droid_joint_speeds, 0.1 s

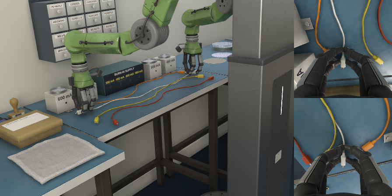R joints 21 -28 62 44 28 -94 24, 398 -320 782, 0 1 -100, 95 -30 0, 0, tips 19 -1 147, 18 9 148, -18 12 146, -18 -11 145. L joints 14 3 12 74 146 108 123, 458 292 781, 0 0 -100, -99 14 0, 0, tips 18 6 147, 18 -6 147, -18 -11 146, -18 13 146. Torso joints 811. Base. Camera -578 1012 1248, 66 -67 -34, -73 -68 -7

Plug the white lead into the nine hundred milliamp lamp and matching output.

[-0.16, -0.31, 0.40, 0.27, 0.18, -0.42, -0.23, 1.00, 0.000, 0.000, 0.000, 0.000, 0.000, 0.000, 0.000, 0.000, 0.000, 0.000, 0.000, 0.000, -0.19, -0.28, 0.30, 0.39, -0.25, 0.53, -0.42, 1.00, 0.000, 0.000, 0.000, 0.000, 0.000, 0.000, 0.000, 0.000, 0.000, 0.000, 0.000, 0.000, 0.000, 0.000, 0.000, 0.00]
